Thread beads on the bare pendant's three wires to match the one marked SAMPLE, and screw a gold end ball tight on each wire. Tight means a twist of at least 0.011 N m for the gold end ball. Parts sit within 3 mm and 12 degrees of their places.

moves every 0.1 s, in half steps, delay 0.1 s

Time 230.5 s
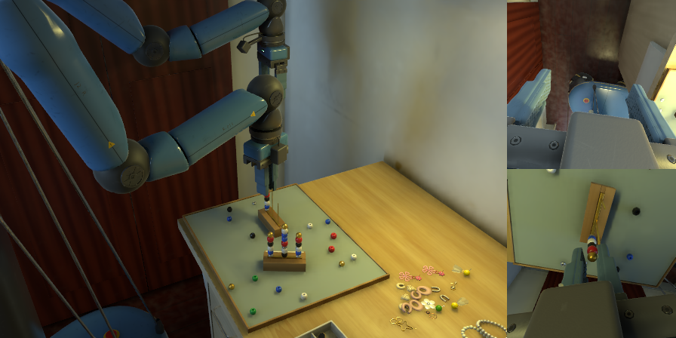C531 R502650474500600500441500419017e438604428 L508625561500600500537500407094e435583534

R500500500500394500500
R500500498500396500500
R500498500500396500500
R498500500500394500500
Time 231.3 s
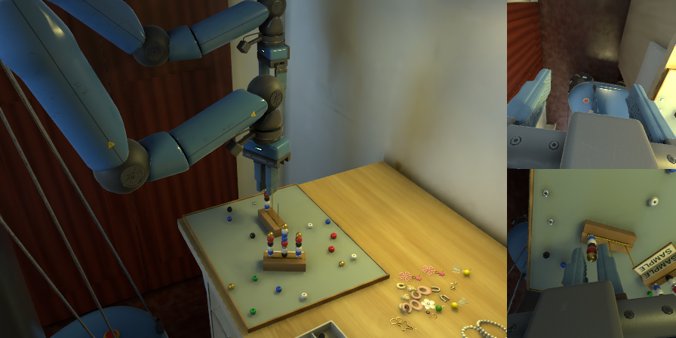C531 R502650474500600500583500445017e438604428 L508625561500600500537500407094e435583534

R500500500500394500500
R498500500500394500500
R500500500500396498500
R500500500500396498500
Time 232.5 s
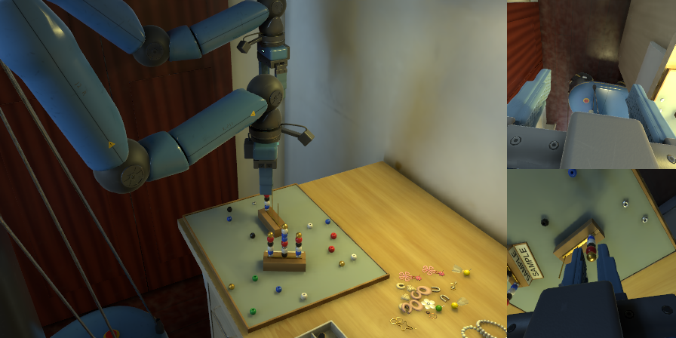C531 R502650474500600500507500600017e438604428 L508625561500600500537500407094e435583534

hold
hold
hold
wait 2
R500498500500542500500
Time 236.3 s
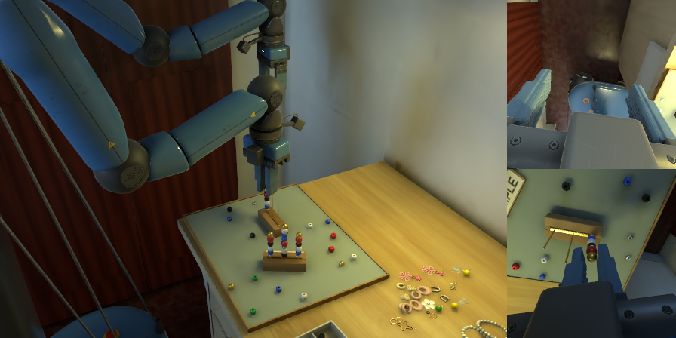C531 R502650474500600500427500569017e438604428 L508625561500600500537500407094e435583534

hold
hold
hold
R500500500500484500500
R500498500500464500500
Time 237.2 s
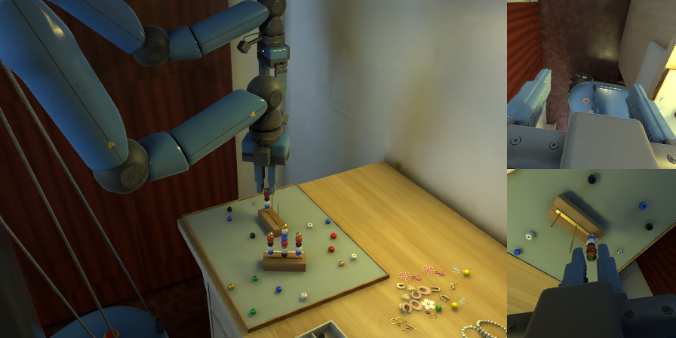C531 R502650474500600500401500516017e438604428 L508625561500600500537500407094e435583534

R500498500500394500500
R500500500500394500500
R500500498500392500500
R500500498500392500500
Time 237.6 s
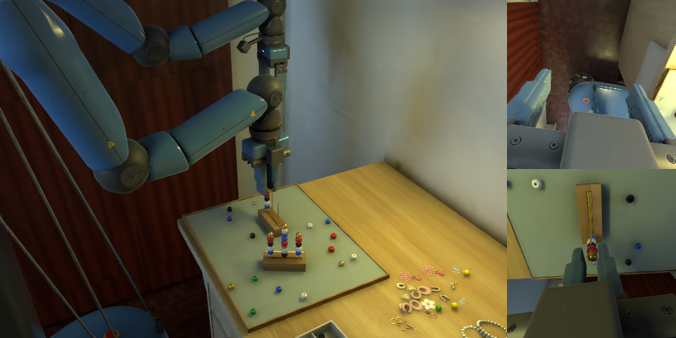C531 R502650474500600500421500439017e438604428 L508625561500600500537500407094e435583534

R500500500500394500500
R498500500500394500500
R498498500500394500500
R500498500500392500500
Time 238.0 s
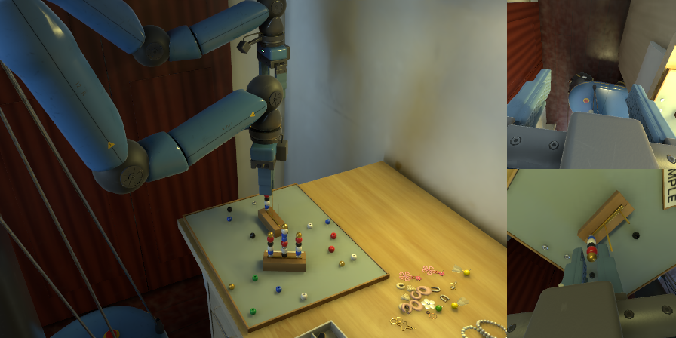C531 R502650474500600500491500400017e437604428 L508625561500600500537500407094e435583534

R500500500500392500500
R500500500500394500500
R500500500500394500500
R500498500500394500500
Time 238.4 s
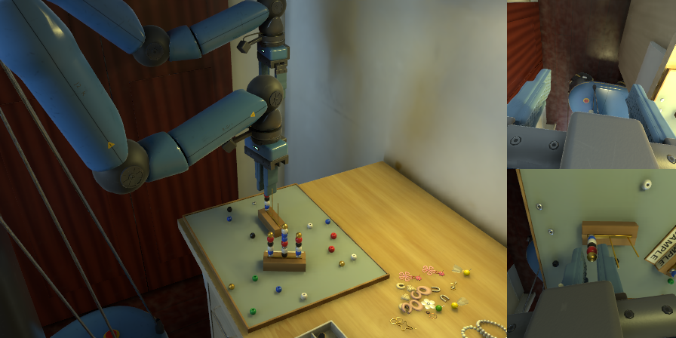C531 R502650474500600500567500426017e437604428 L508625561500600500537500407094e435583534

R500498500500394500500
R500500500500392500500
R498500500500392500500
R500500500500394498500
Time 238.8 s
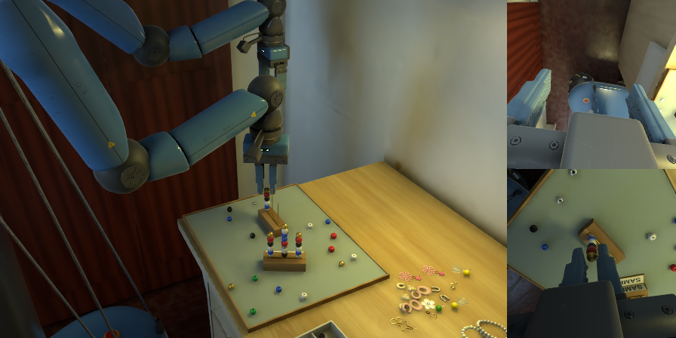C531 R502650474500600500600500499017e438604428 L508625561500600500537500407094e435583534

R500500500500394498500
R498498500500394500500
R498498500500394500500
R500500500500392500500
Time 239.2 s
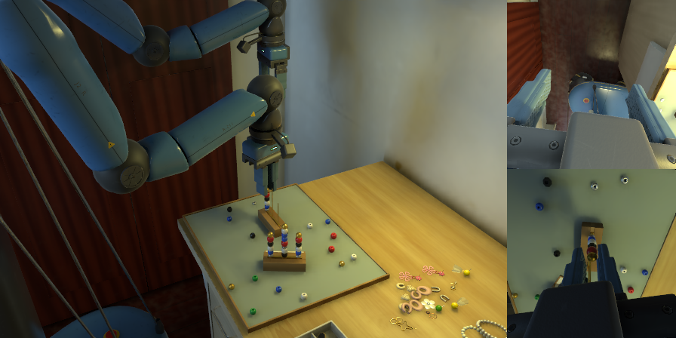C531 R501650474500600500562500579017e438604428 L508625561500600500537500407094e435583534

R500500500500392500500
R500498500500394500500
R500498500500394498500
R500500500500400498500
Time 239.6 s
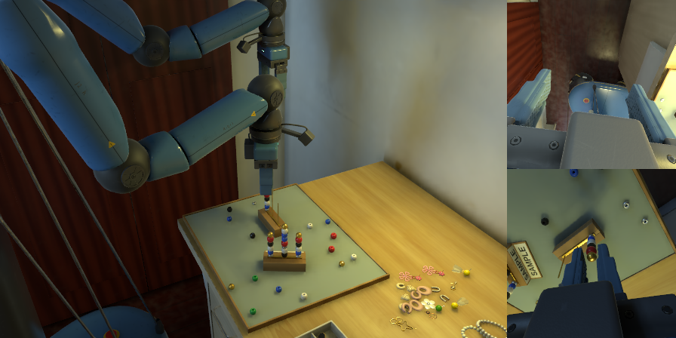C531 R502649474500600500494500600017e438604428 L508625561500600500537500407094e435583534

R500500498500438500500
hold
R500500500
R500500500500500500492
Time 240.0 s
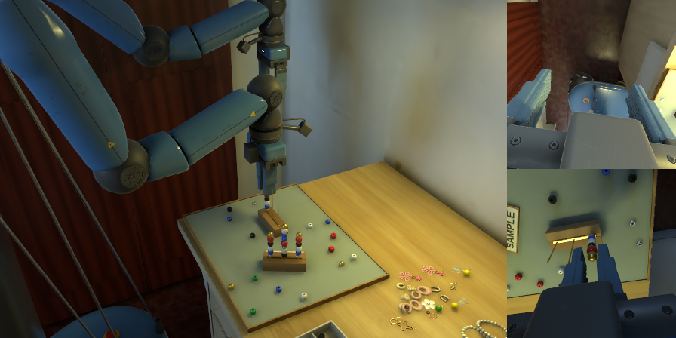C531 R502650474500600500458500591017e438604428 L508625561500600500537500407094e435583534

hold
hold
hold
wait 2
R498500500500546500500
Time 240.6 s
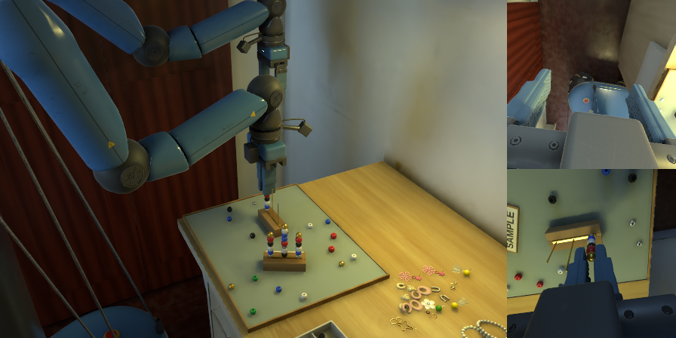C531 R502650474500600500458500591011e438604428 L508625561500600500537500407094e435583534

R498500500500592500500
R500500500500606500500
R500500500500608500500
R500500500500608500500
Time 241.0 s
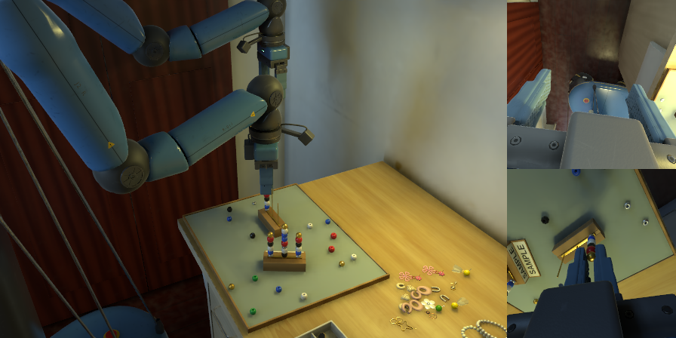C531 R502650474500600500512500599011e438604428 L508625561500600500537500407094e435583534

R500500500500608500500
R500500500500608500500
R500500500500608500500
R500500500500608500500
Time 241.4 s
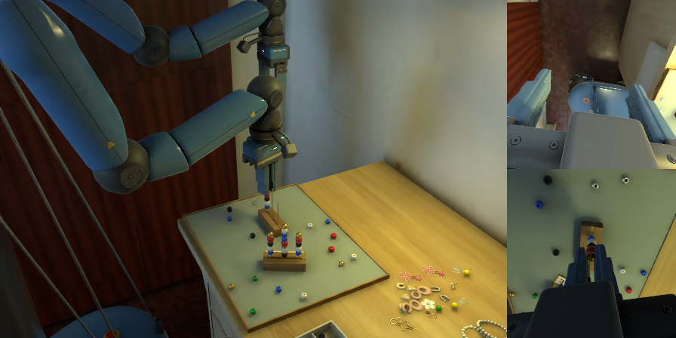C531 R502650474500600500581500558011e438604428 L508625561500600500537500407094e435583534

R500500500500608500500
R500500500500608500500
R498500500500608500500
R498500500500608500500
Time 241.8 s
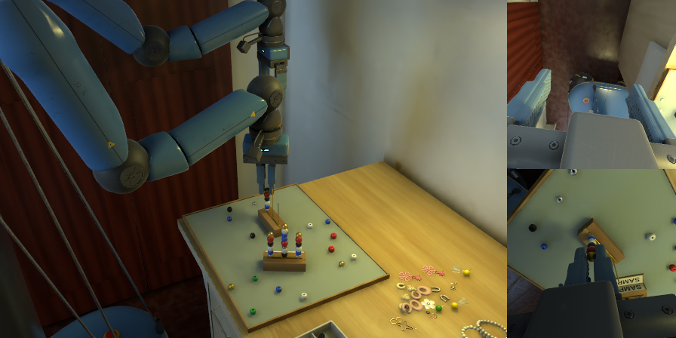C531 R502650474500600500595500469011e438604428 L508625561500600500537500407094e435583534

R500500500500608500500
R500500500500608500500
R500500500500608500500
R500500500500608500500
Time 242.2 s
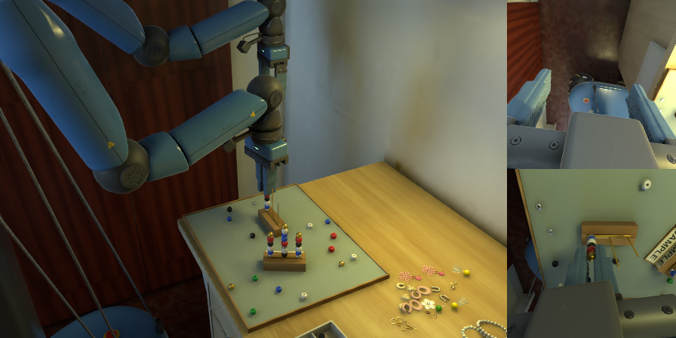C531 R502650474500600500550500414011e438604428 L508625561500600500537500407094e435583534

R500500500500606500500
R500500500502608500500
R500500500502608500500
R500500500500608500500
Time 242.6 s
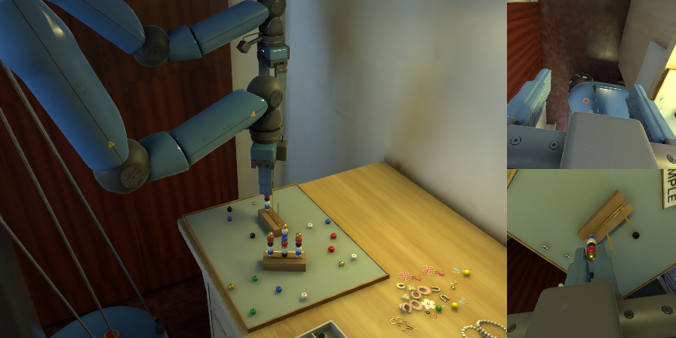C531 R502650474500600500470500405011e438604428 L508625561500600500537500407094e435583534

R500500500500608500500
R500500500500608500500
R498500500500600500506
R498500500500562500500
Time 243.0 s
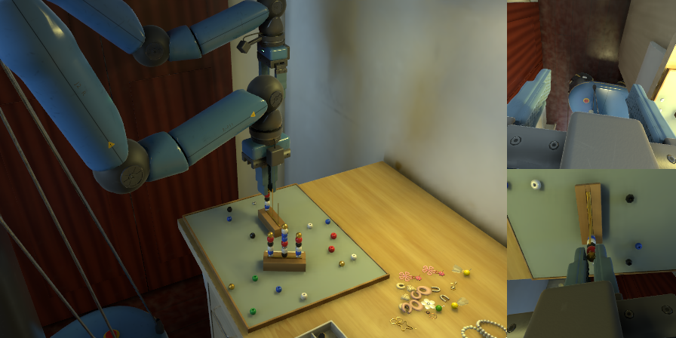C531 R502650474500600500409500458011e438604428 L508625561500600500537500407094e435583534

hold
R500500500500502500500
hold
hold
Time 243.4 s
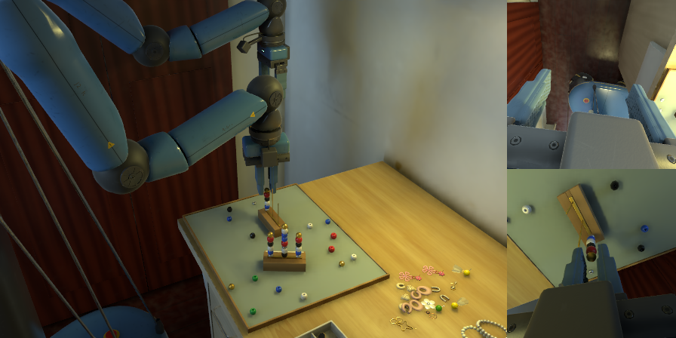C531 R501650474500600500401500484017e437604428 L508625561500600500537500407094e435583534

hold
hold
R500498500500484500500
R500498500500464500500
R500498500500436500500
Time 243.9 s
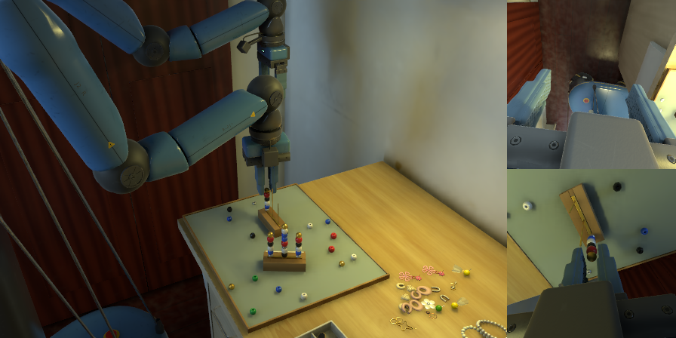C531 R502650474500600500403500475017e438604428 L508625561500600500537500407094e435583534

R500500500500408500500
R500500500500398500500
R500500500500396500500
R498498500500394500500
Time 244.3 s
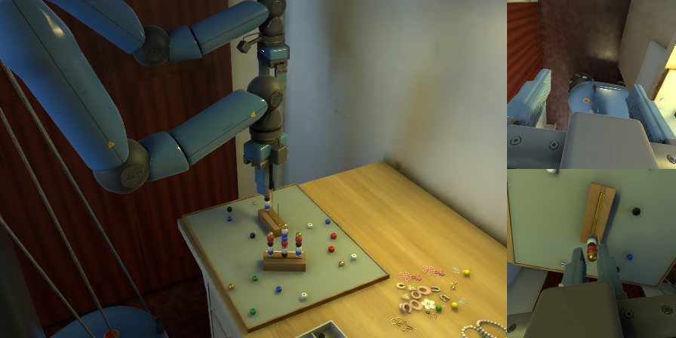C531 R502650474500600500441500419017e438604428 L508625561500600500537500407094e435583534

R498498500500394500500
R500500500500396500500
R500500500500396500500
R500500498500396500500
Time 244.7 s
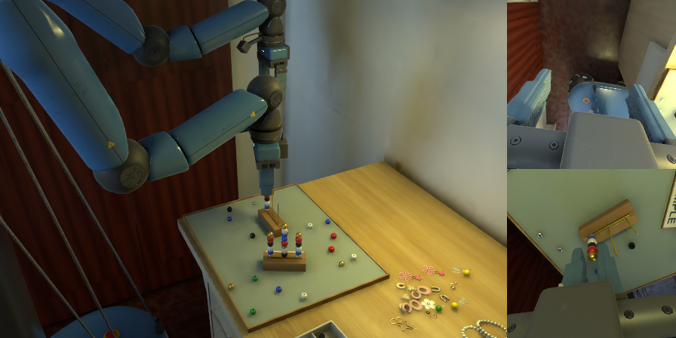C531 R502650474500600500518500402017e438604428 L508625561500600500537500407094e435583534

R500500498500396500500
R500500500500396500500
R500498500500394500500
R500498500500394500500
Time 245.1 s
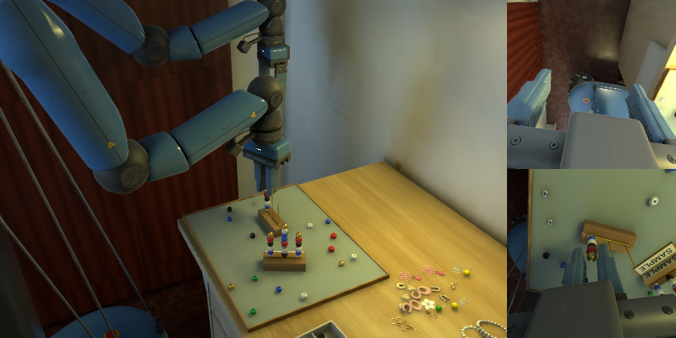C531 R502650474500600500589500454017e438604428 L508625561500600500537500407094e435583534

R500500500500396500500
R498500500500396500500
R498498500500396500500
R500500500500396500500
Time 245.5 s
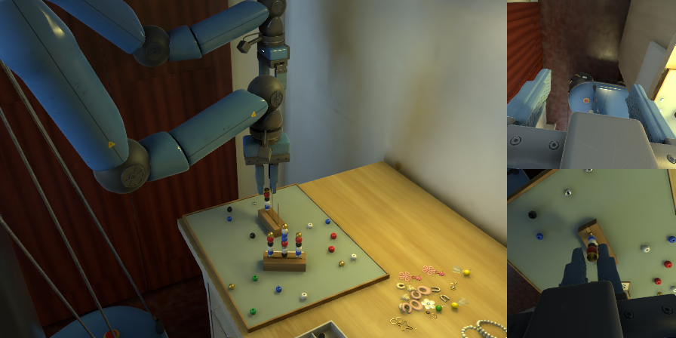C531 R502650474500600500598500522017e438604428 L508625561500600500537500407094e435583534

R500500500500394498500
R500500500500394500500
R500498500500396500500
R500498500502396500500
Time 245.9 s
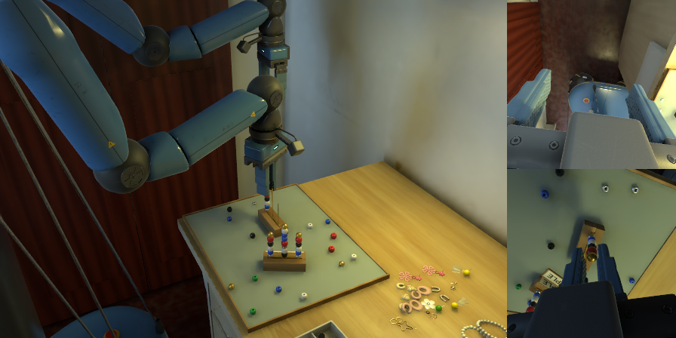C531 R502650474500600500543500590017e438604428 L508625561500600500537500407094e435583534

R498500500500396500500
R500500500500396500500
R500500500500402500500
R500500500500440500500
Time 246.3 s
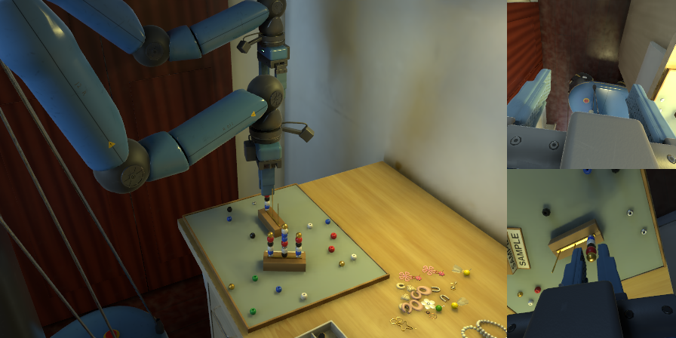C531 R502650474500600500466500594017e438604428 L508625561500600500537500407094e435583534

R500500500500480500500
R500498500
R500498500500500500492
hold
hold
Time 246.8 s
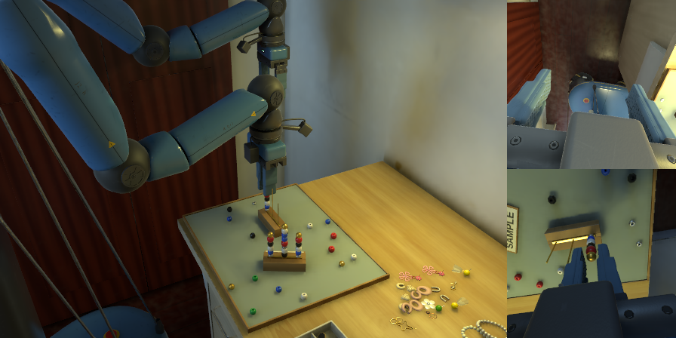C531 R502650474500600500458500591017e438604428 L508625561500600500537500407094e435583534

hold
hold
hold
R498502500500516500500
R498504500500536500500
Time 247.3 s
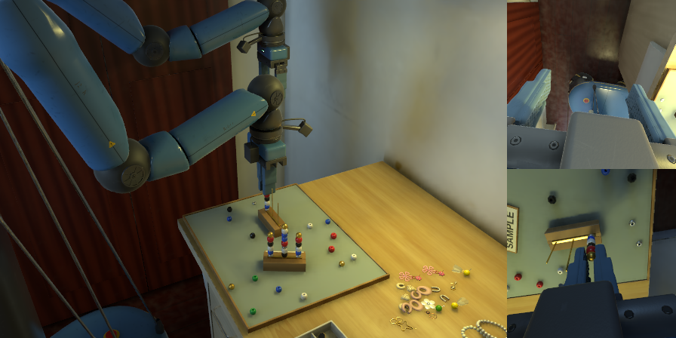C531 R502650474500600500458500591011e438604428 L508625561500600500537500407094e435583534

R498504498500564500500
R500502498500590500500
R500502500500602500500
R500502500500604500500
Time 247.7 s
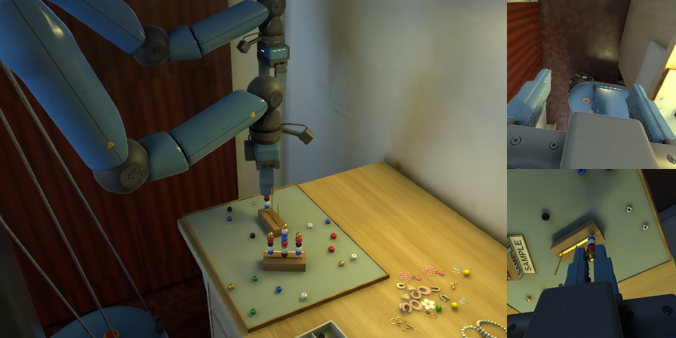C531 R502650474500600500503500600011e438604428 L508625561500600500537500407094e435583534

R498502500500602500500
R498502500500602500500
R500500500500604500500
R500500500500604500500
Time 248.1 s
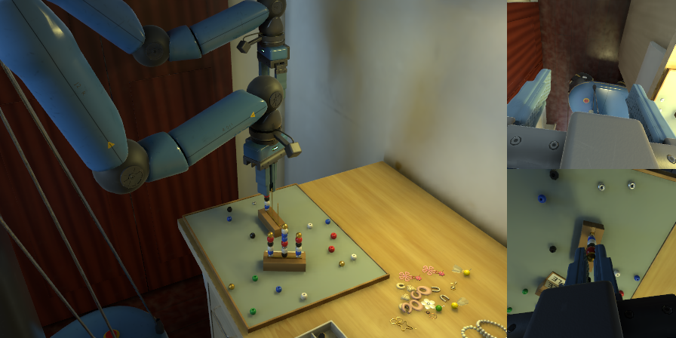C531 R502650474500600500573500568011e437604428 L508625561500600500537500407094e435583534

R500500500500602500500
R500500500500602500500
R500500500500602500500
R500500500500602500500
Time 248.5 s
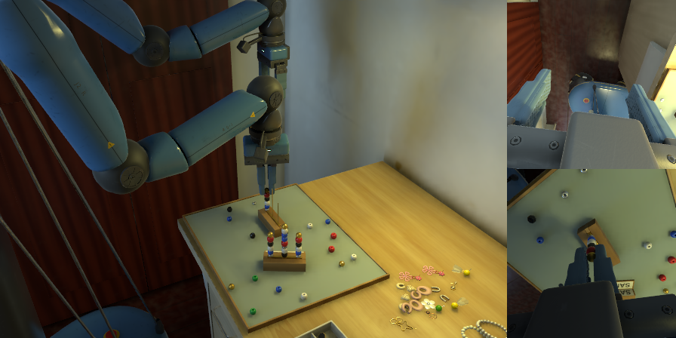C531 R502650474500600500600500495011e437604428 L508625561500600500537500407094e435583534

R500500500500604500500
R500500500500604500500
R500500500500602500500
R500500500500602500500
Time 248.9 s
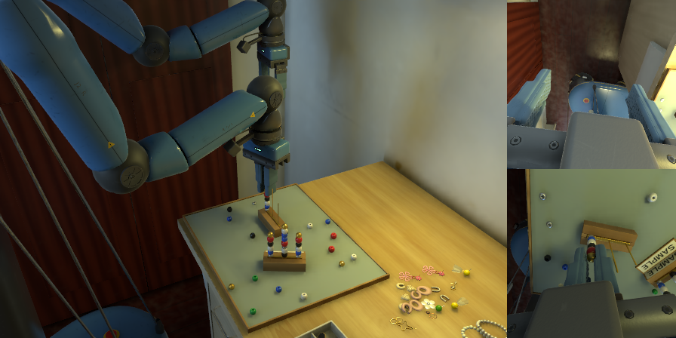C531 R502650474500600500559500419011e438604428 L508625561500600500537500407094e435583534

R498500500502604500500
R498500500502604500500
R500500500500602500500
R500500500500602500500
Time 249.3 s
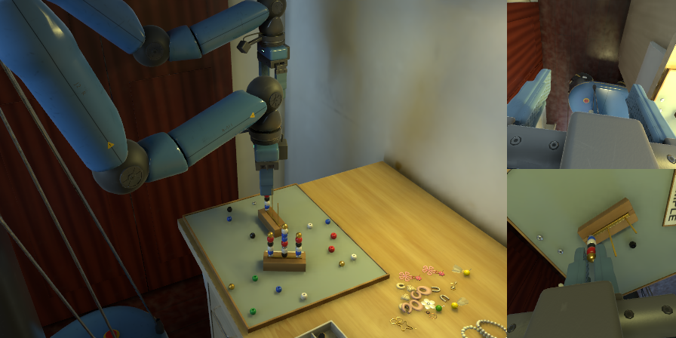C531 R501650474500600500484500401011e437604428 L508625561500600500537500407094e435583534

R500498500500602500500
R500498500500604500500
R500500500500604500500
R500500500500596500500
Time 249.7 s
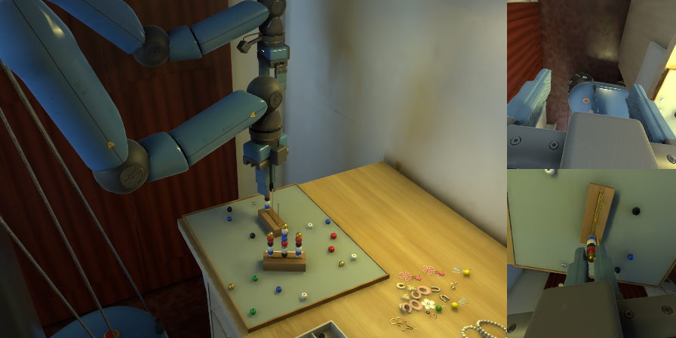C531 R502650474500600500425500434011e438604428 L508625561500600500537500407094e435583534

R500498500500558500500
R500498500500520500500
hold
hold
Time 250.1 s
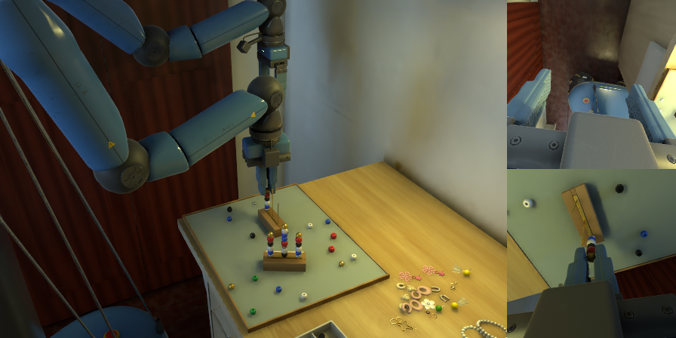C531 R502650474500600500403500475011e438604428 L508625561500600500537500407094e435583534

R498500500500498500506
hold
hold
hold
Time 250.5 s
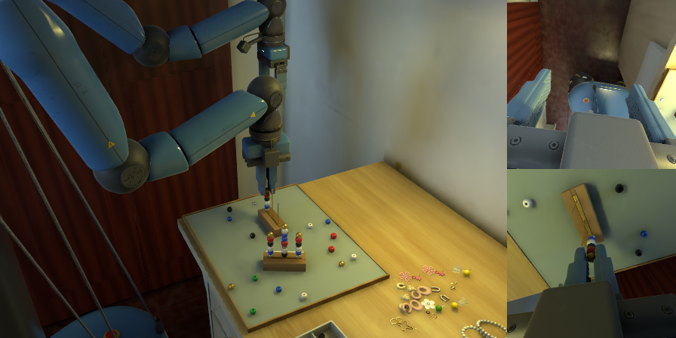C531 R502650474500600500403500474011e438604428 L508625561500600500537500407094e435583534

hold
hold
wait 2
R500486500
R500476500500494500500
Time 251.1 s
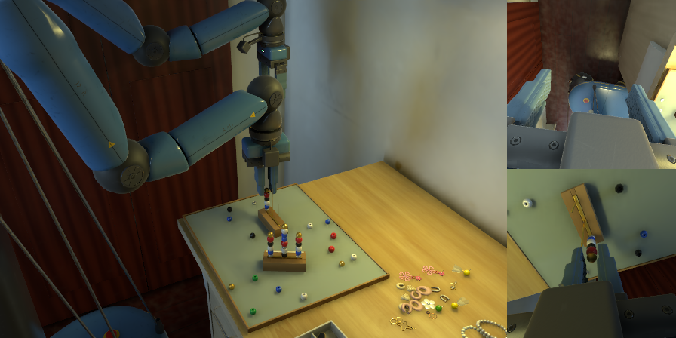C531 R501650474500600500403500474017e438604428 L508625561500600500537500407094e435583534

R500482500502460500500
R500494498500424500500
R500500498500410500500
R500500500500408500500
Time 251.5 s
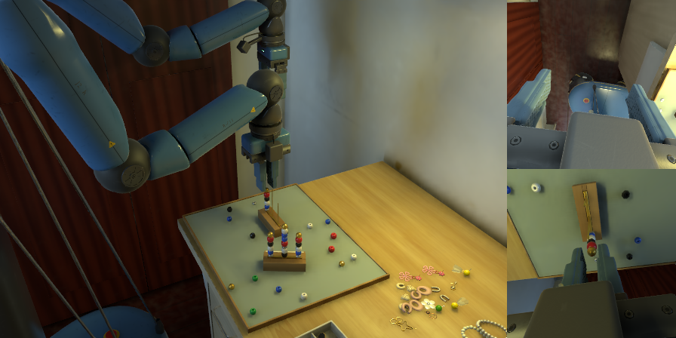C531 R502647474500600500415500447017e438604428 L508625561500600500537500407094e435583534

R500500500500408500500
R498500500500406500500
R498500500500406500500
R500498500500406500500
